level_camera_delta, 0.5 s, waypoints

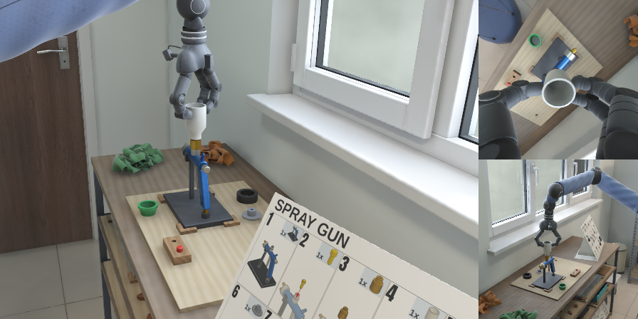R -98 329 1193, 2 100 5, 49 -5 87, 42, tips 0 -34 159, 15 30 160, -15 30 160. Camera 603, 1 35 94, 100 -3 0

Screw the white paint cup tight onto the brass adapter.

R500500500500534500505t500497501i500503500m500503500
